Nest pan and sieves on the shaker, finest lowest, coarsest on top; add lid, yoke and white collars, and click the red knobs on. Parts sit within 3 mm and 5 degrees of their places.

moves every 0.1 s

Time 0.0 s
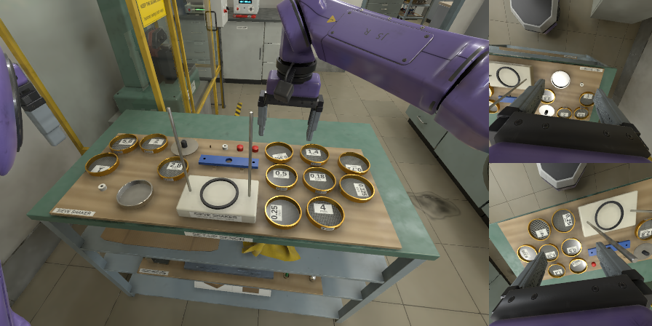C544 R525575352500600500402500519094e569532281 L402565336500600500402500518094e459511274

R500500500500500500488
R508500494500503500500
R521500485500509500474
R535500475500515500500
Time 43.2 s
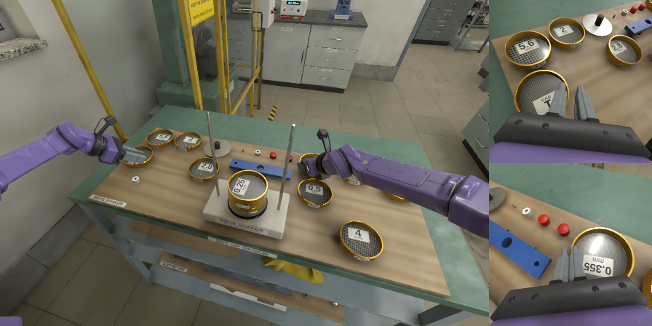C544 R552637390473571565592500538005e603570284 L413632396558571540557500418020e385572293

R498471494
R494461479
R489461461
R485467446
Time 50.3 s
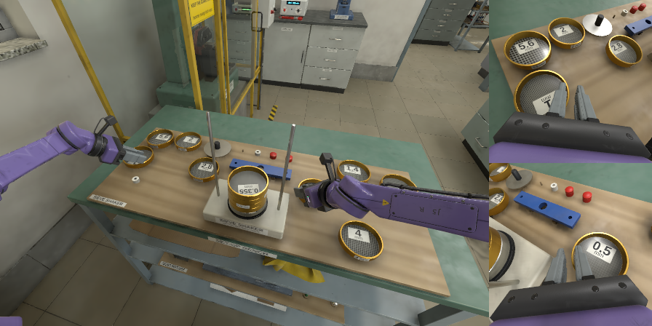C544 R545634359473571565592500538020e616562270 L413632396558571540557500418020e385572293

R500514500
R500509500
hold
hold
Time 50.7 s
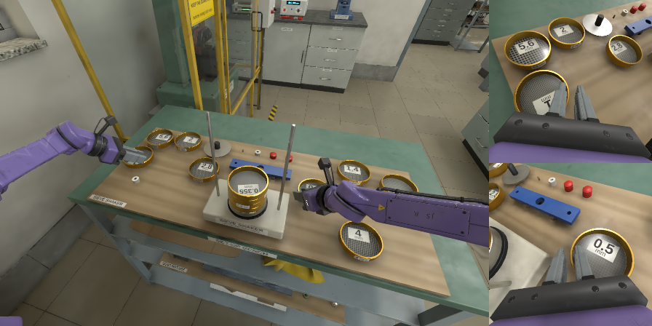C544 R545637359473571565592500538020e616564271 L413632396558571540557500418020e385572293

R500500499500500500480
hold
hold
hold
hold
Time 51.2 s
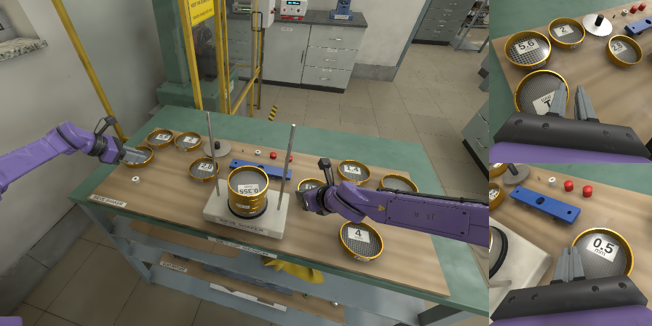C544 R545637359473571565592500538003e616564271 L413632396558571540557500418020e385572293

hold
R500486499
R498472496
R493460484
R487456470
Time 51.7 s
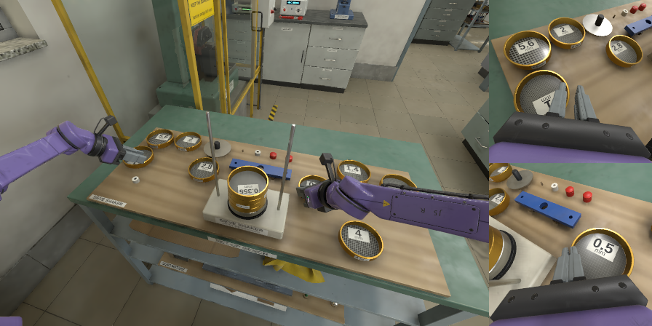C544 R544631357473571565592500538003e616560269 L413632396558571540557500418020e385572293

R481459456
R478463447
R476467443
R475469441
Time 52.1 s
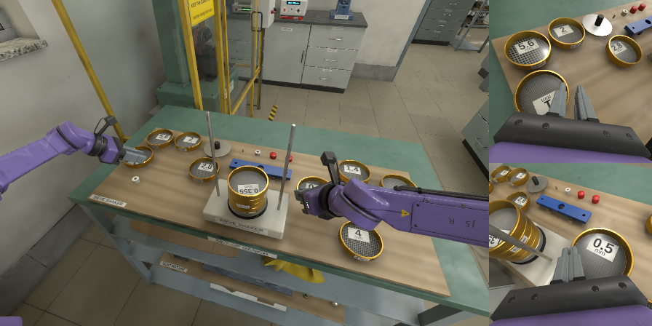C544 R538619343473571565592500538003e619554262 L413632396558571540557500418020e385572293

R472470442
R468470444
R461471450500499499500
R453471459
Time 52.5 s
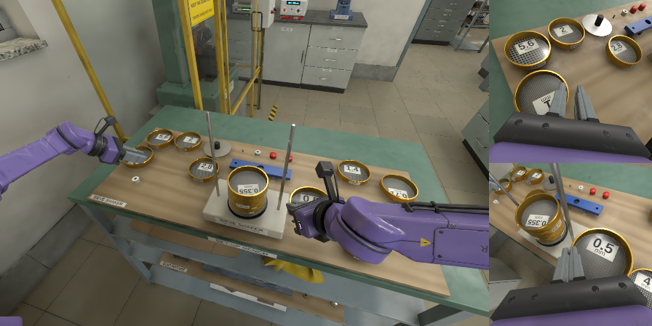C544 R528609326473571565592500538003e618547260 L413632396558571540557500418020e385572293

R446471471
R441472483500499500500
R438477499
R438483515
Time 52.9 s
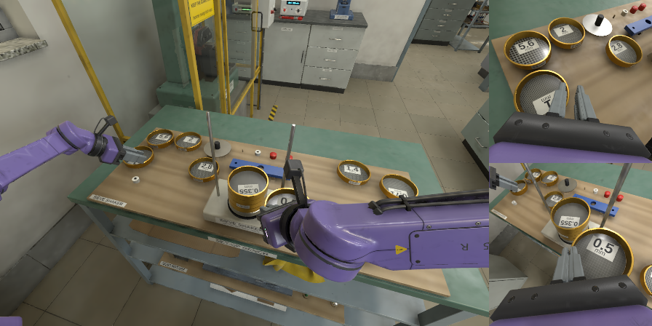C544 R511600319473571565592499539003e604537268 L413632396558571540557500418020e385572293

R444490531
R452495544
R464498553
R477500556
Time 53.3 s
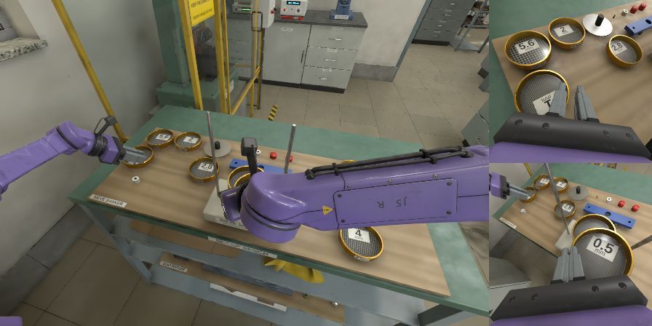C544 R495598331473571565592500539003e589536278 L413632396558571540557500418020e385572293

R487504548
R494507536501499500500
R498507521
hold
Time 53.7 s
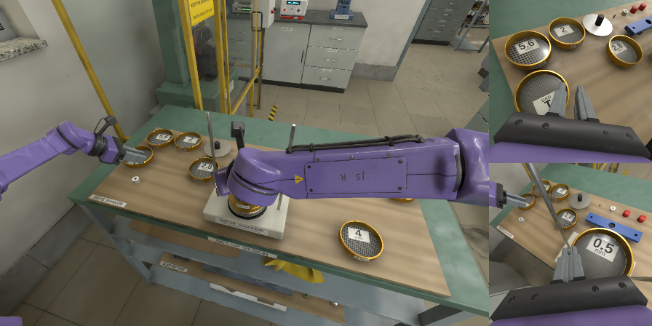C544 R491600343472571565592500540003e584540283 L413632396558571540557500418020e385572293

R501502504
hold
hold
hold
hold
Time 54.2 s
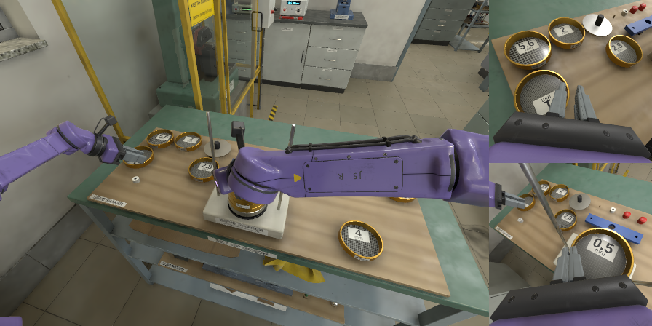C544 R491600344472571565592500540003e584541283 L413632396558571540557500418020e385572293

R501502500
R501505500
R501507500
R501508499
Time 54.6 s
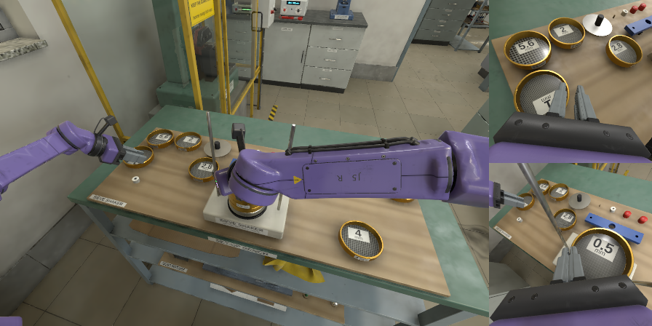C544 R491602345472571565592500540003e584541284 L413632396558571540557500418020e385572293

R500507499
R500505499500500500517
hold
hold
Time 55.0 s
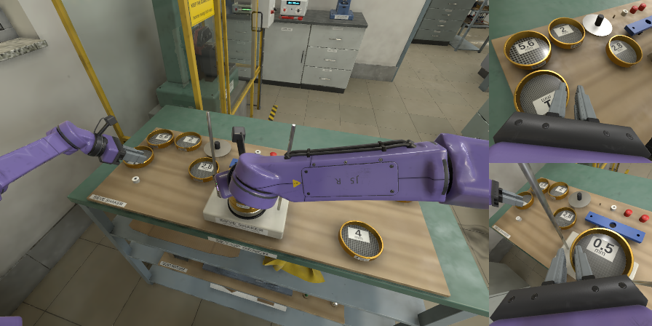C544 R491603344472571565592500540020e584542284 L413632396558571540557500418020e385572293

hold
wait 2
R503485497
R509473492
R527473484
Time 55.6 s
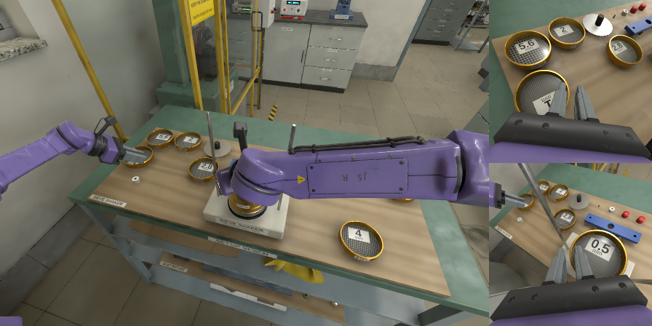C544 R493599343472571565592500540020e585541283 L413632396558571540557500418020e385572293

R546484476
R560496472
R568506472
R570513477
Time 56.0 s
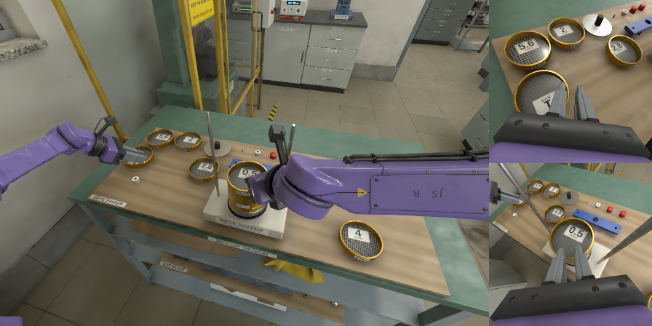C544 R511597335472570565592500540020e601540273 L413632396558571540557500418020e385572293

R571518484500501500500
R571521496
R571522507
R571523516
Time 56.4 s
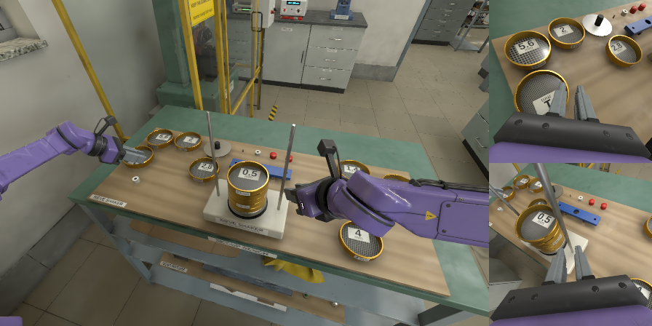C544 R533603334472570566592500539020e618547259 L413632396558571540557500418020e385572293

R570523521
R569523524
R569522525
R569522526499501500500
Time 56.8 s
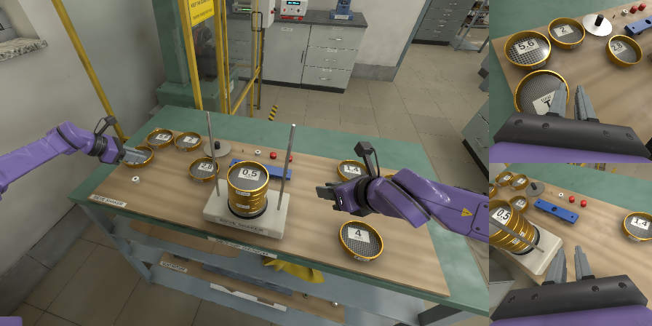C544 R554610341472570565592500540020e628557248 L413632396558571540557500418020e385572293

R570521526
R570521526
R569521526
R569522526
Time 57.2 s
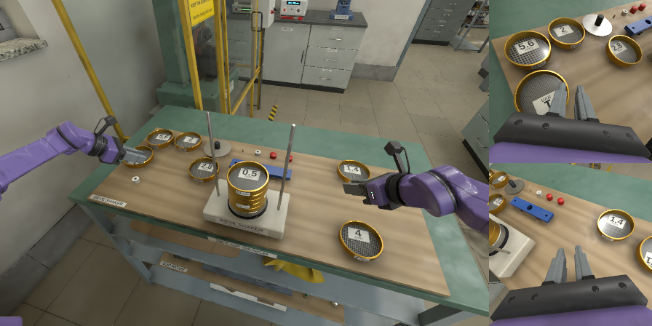C544 R576617349472571565592500539020e631562241 L413632396558571540557500418020e385572293

R569521526
R569521526
R569521526
R567521526501501499500
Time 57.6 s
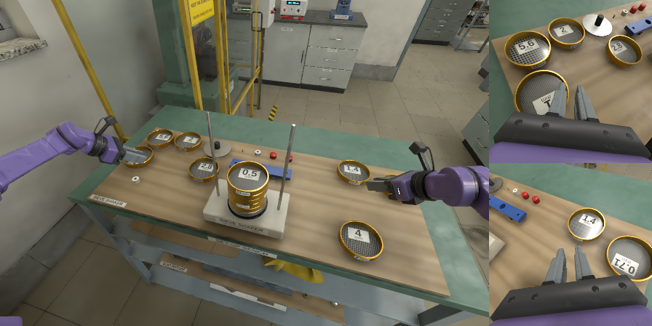C544 R598624357472571565592501539020e632566241 L413632396558571540557500418020e385572293

R563521524
R549522518
R533521512
R518516506
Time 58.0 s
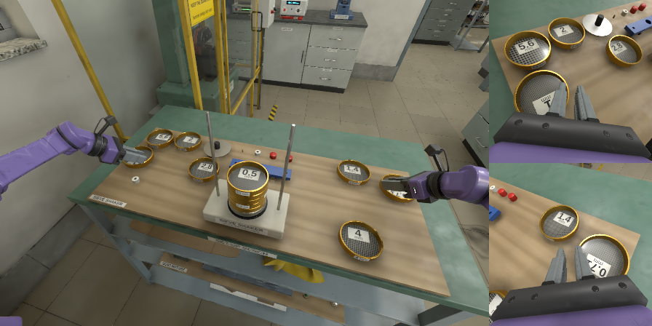C544 R613630362473571565592500538020e631569245 L413632396558571540557500418020e385572293

hold
hold
hold
hold
R500507500
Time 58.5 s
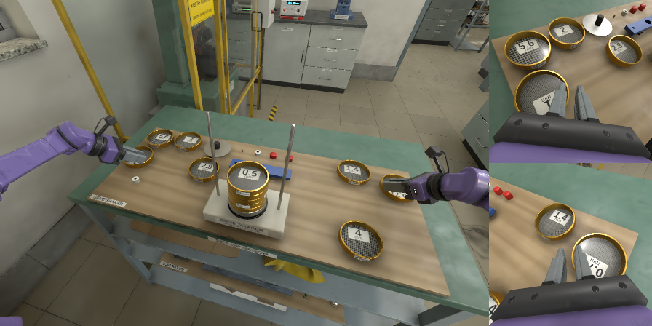C544 R614632363473571565592499538020e631570246 L413632396558571540557500418020e385572293

R501513500
R501516500
R501514500
R500509500
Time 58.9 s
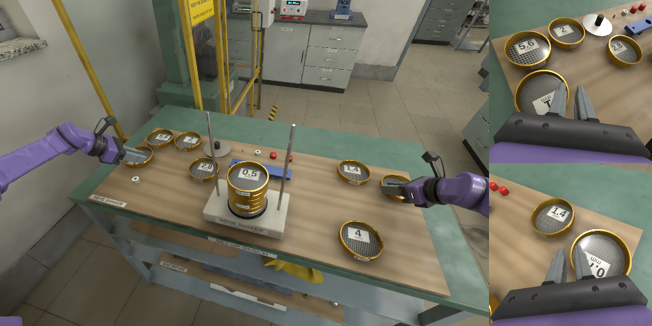C544 R614636363473571565592500538020e631572247 L413632396558571540557500418020e385572293

hold
hold
R500500500500500500480
hold
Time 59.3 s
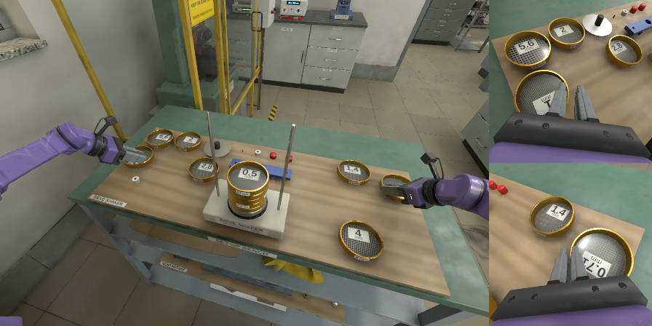C544 R614637363473571565592499538003e631572247 L413632396558571540557500418020e385572293

hold
hold
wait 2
R498485499
R494471497
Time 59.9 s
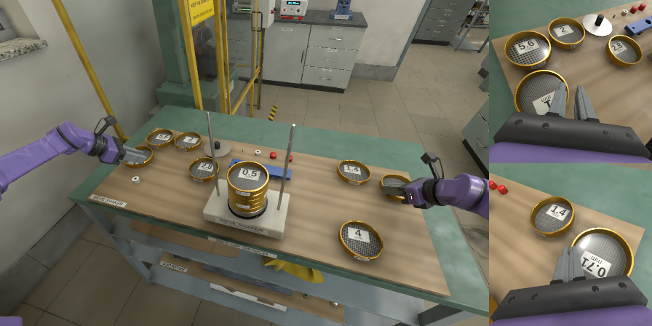C544 R614637363473571565592500538003e630572247 L413632396558571540557500418020e385572293

R480460490
R464460482
R450466475
R442472471
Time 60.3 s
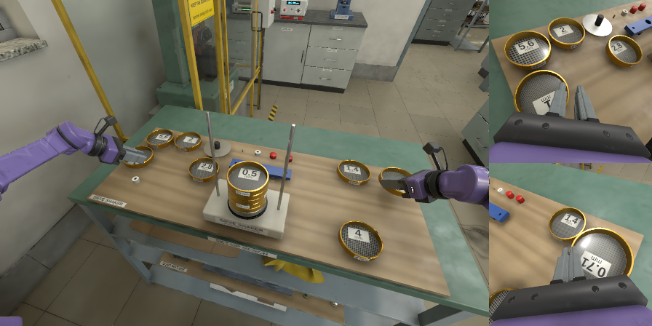C544 R605625359474571566593499538003e632567242 L413632396558571540557500418020e385572293

R437477470
R435479469
R434479468
R434479468500499501500
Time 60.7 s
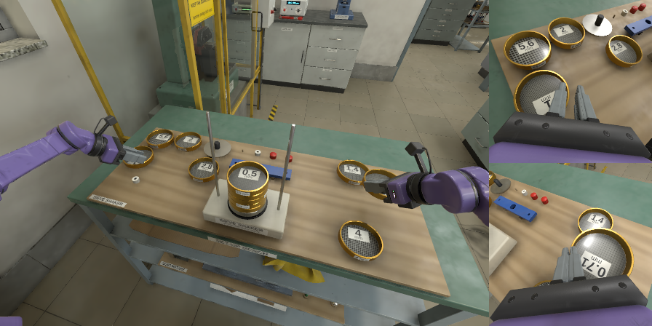C544 R586618350474571565593499538003e632565237 L413632396558571540557500418020e385572293

R435479468
R435480468
R435480468500499500500
R435479468
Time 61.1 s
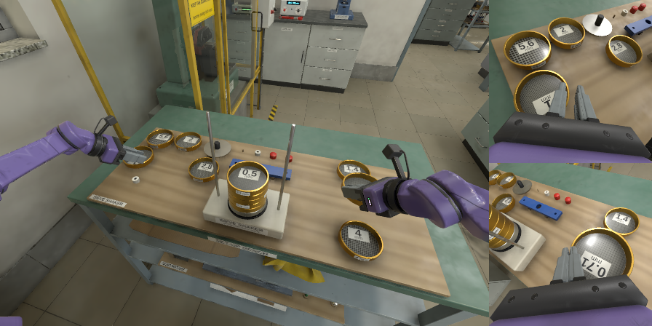C544 R565611340473571565592500539003e631561239 L413632396558571540557500418020e385572293

R435479468
R435480468
R436480468
R436480469
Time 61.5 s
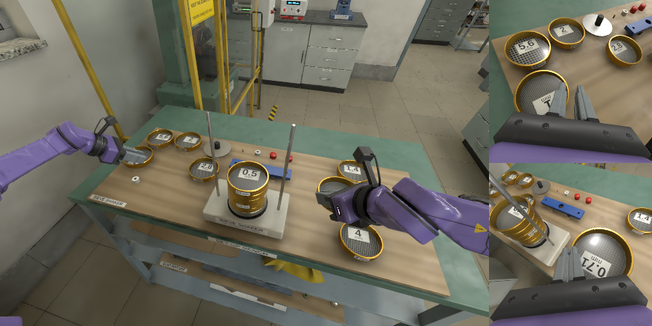C544 R544605330473571565592500539003e627552246 L413632396558571540557500418020e385572293

R436480468
R435480469
R433479473
R432480480500499500500
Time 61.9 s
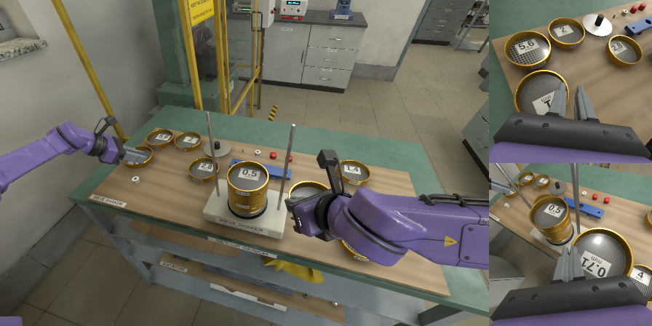C544 R524598321473571565592500539003e616541257 L413632396558571540557500418020e385572293

R431483494
R432487508
R437492526
R446496541
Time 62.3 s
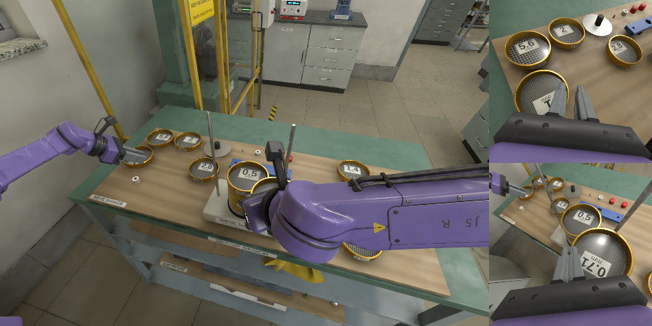C544 R503594322473571565592499539003e597532270 L413632396558571540557500418020e385572293

R460498554
R473500559
R485504551
R493507538
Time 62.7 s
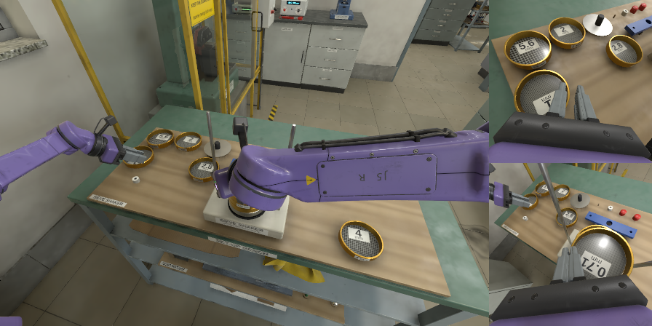C544 R492594339473571564592500539003e585535279 L413632396558571540557500418020e385572293

R498507523
hold
hold
hold
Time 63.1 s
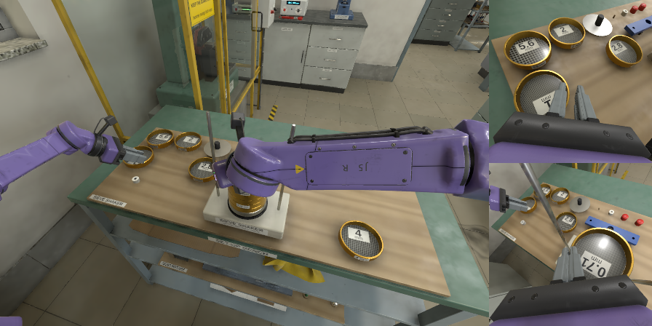C544 R491596344472571565592500539003e583537281 L413632396558571540557500418020e385572293

hold
hold
hold
R501502500
R501505500 L500501500
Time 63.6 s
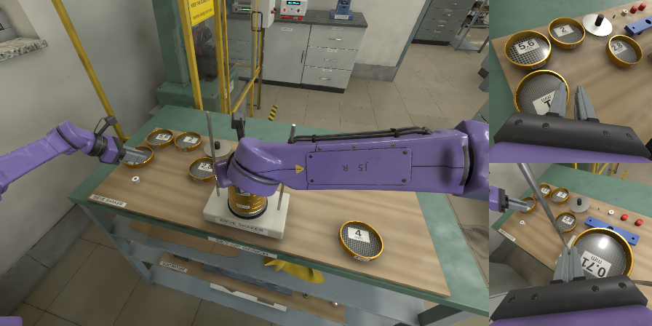C544 R491596345472571565592500539003e584537281 L413632396558571540557500418020e385572293

R501508500 L500507500
R501508500 L500513500
R500507500 L500515500
R500505500 L500514500
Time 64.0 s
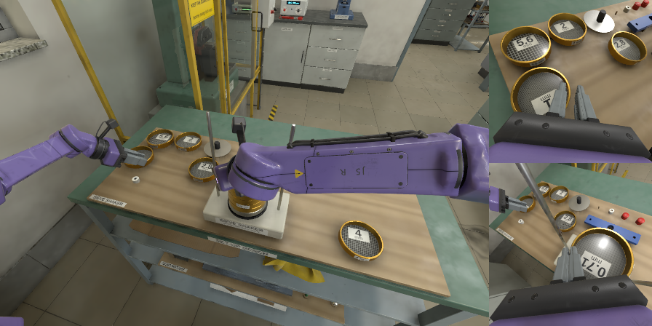C544 R491598345472571565592500539003e584538282 L413636396558571540557500418020e386573294

hold
hold
hold
R500500499500499500517 L500500500500500500480
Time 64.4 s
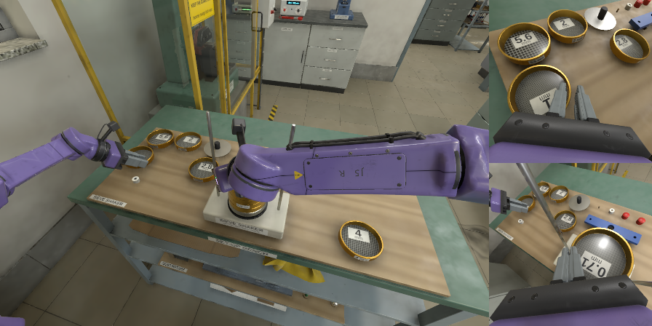C544 R491599345472571565592500539003e583539282 L413637396558571540557500418020e386574294

hold
hold
R500500500500500500500
hold
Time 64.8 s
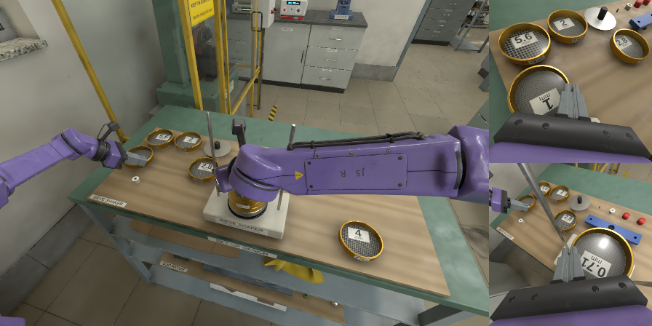C544 R491599345472571565592500540003e584539282 L413637397559571540557500418002e386574294

hold
hold
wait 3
R503486496 L502485499
R509474492 L505471495
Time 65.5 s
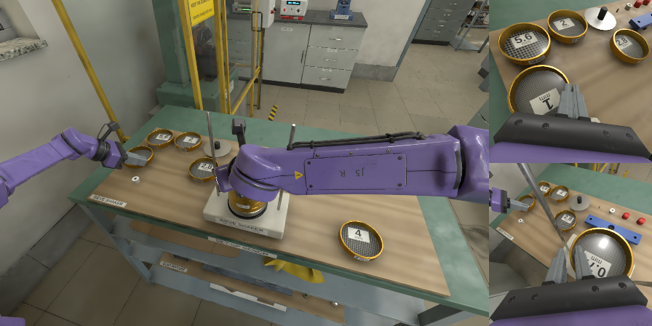C544 R491598344472571565592500540020e584538282 L413637396558571540557499418002e386574294

R527473483 L515459485501501500500
R545482475 L527457471501502500500
R559495469 L537461460500503500500
R565506469 L545466454500503500500
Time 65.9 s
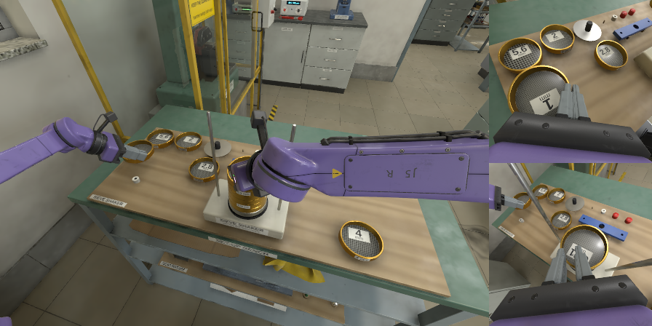C544 R502592338472570565592500540020e596536274 L420624390559571540556500417003e380569286

R567516475 L548471451500504500500
R568523484 L549473450500504500500
R567526497499501500500 L549473449500504500500
R566528510 L549473449500504500500
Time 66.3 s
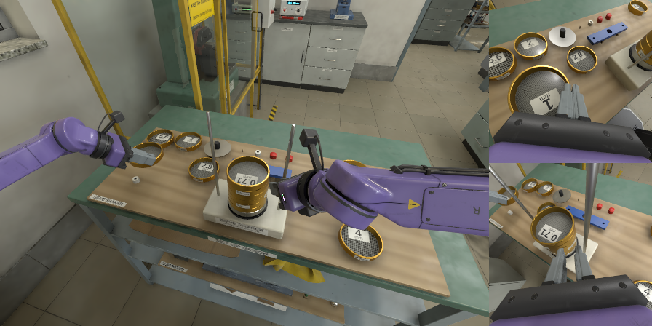C544 R523597332472570565592500540020e614542262 L434616374560571538553500415003e374571274

R562529525 L550474449500504500500
R558529536 L549474449500504500500
R554528544500501499500 L549475449
R552528547 L548474449500503500500
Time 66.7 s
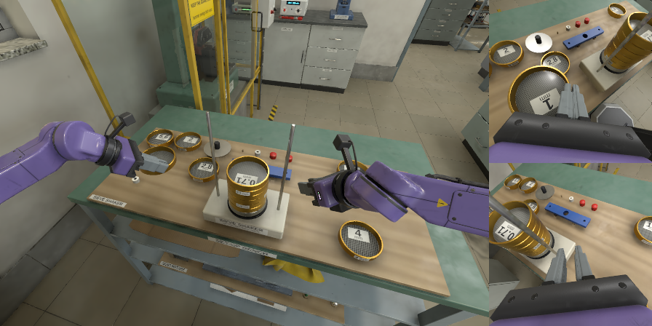C544 R542606341472571565592500539020e622551255 L449607358561571536550500413002e371575268

R552527548 L549474449500504500500
R552527549 L549474448499504500500
R552527549 L549474449499504500500
R552528549 L549475449499504500500
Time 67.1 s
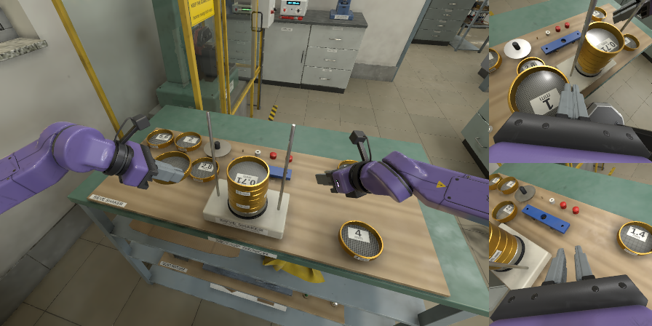C544 R558615357472571565592500539020e624557257 L464599342562571533547500412002e371575266

R551527549 L549475450500504500500
R551527549 L551476452500504499500
R549527548 L556480460500504499500
R546527545501501500500 L562485471
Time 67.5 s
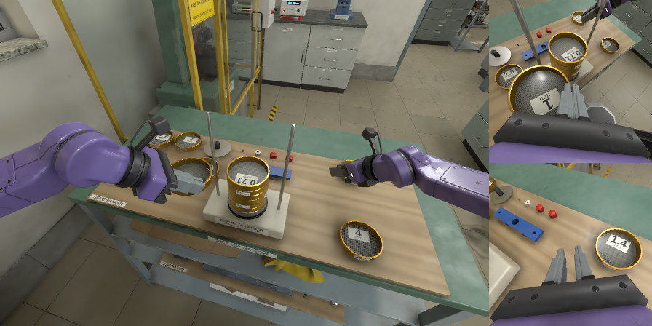C544 R574623372473571565592500539020e622562262 L480591327563571531544500410002e373568271

R536526535 L567491489500504500500
R524524524 L568495506500504500500e543449553
R513516513 L563497523500504499500
R505508506 L555499533500503499500
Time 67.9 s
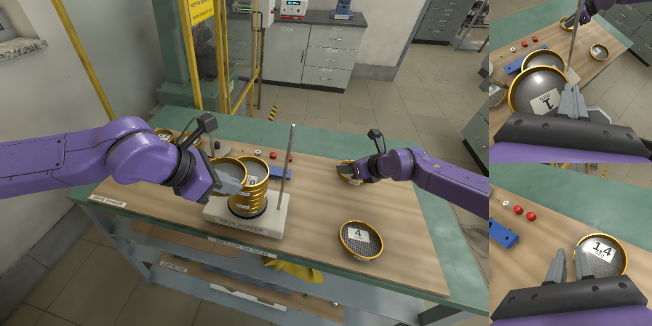C544 R584631380473571565592500539020e620569267 L500589327564572528540500409002e384552286

R501503502 L540503533
L527507527501502499500
L515507517
hold
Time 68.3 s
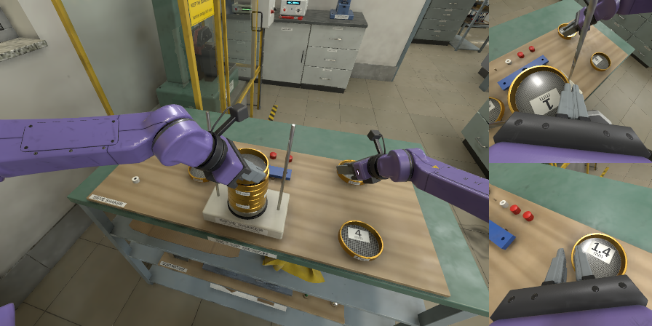C544 R584632381473571566592500538020e619569267 L511591335565571527538500408002e395548295

hold
hold
hold
L500503500
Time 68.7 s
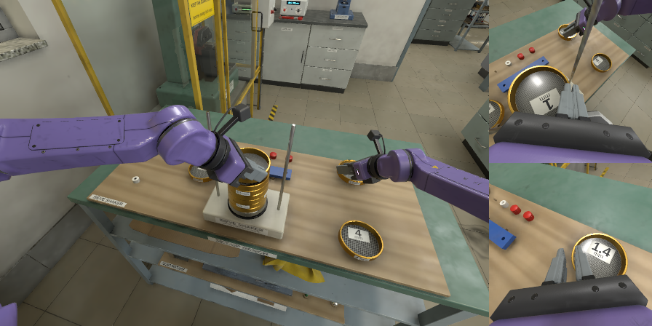C544 R584632381473571566592500538020e620569267 L511591336565571527538500408002e396548296

R500501500 L500506500
R500506499 L500508500
R500513499 L500508500
R500515499 L500506500
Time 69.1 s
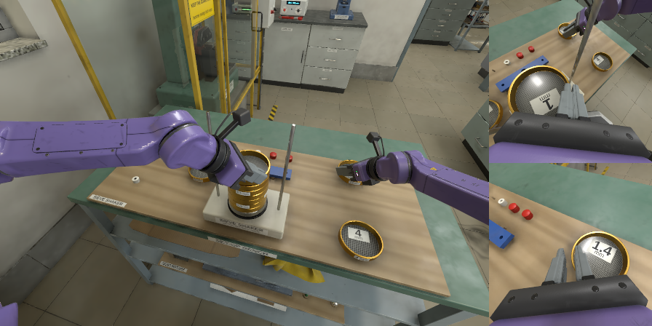C544 R584634381473571565592500538020e620570267 L512594336565571527538500408002e396548296

R500514500 L500505500
hold
hold
R500501500
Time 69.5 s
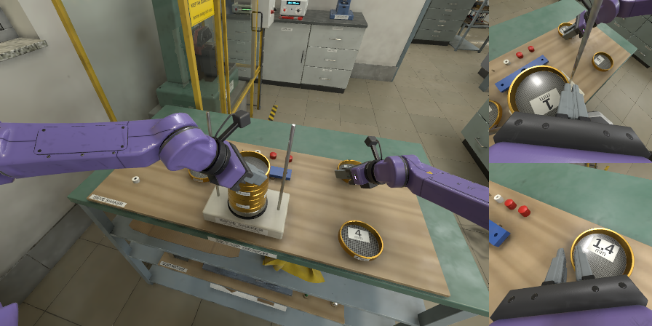C544 R584637381473571566592500538020e619571268 L512594336566570527538500408002e395549297

R500500500500500500480 L499501500499500500518
hold
R500500500
hold
hold
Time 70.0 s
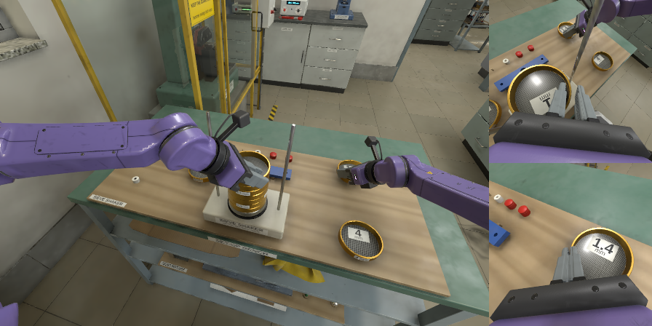C544 R584637381473571565592500538003e619571268 L511595336566571527538500408020e395549297

hold
R499485499 L496486499
R496470495 L488474499500499500500
R485457485 L469473502501497500500
R473455471 L449483506501494500500
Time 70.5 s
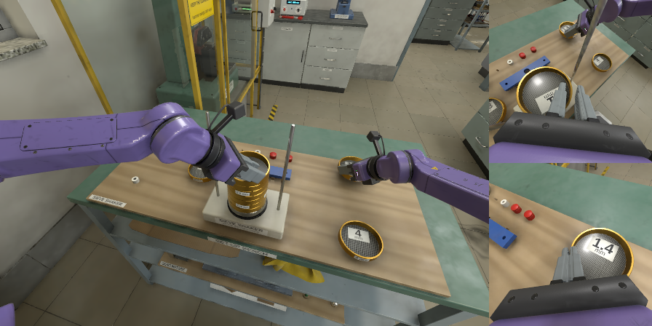C544 R583630379473571566592500538003e620568266 L508589336565571527539500408020e392549293

R462459460 L435498510500492500500
R455464454 L429511513500492500500
R452469451 L430520518500492500500
R452471450 L435527524500492501500
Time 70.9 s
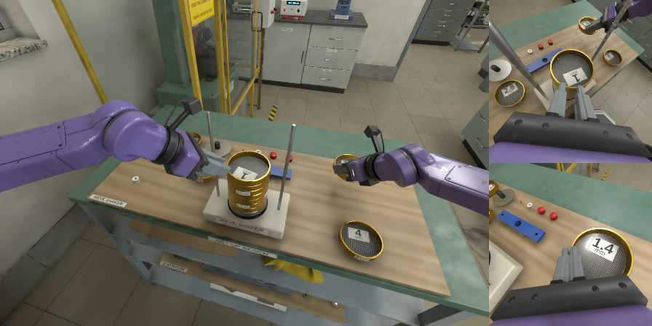C544 R570618367473570566592499538003e623559259 L488590341563570533547500412020e380559282

R452472449 L445530536499491501500
R452471449 L456531548499491501500
R451472449 L467531559499491501500
R452472449 L476531566500491501500
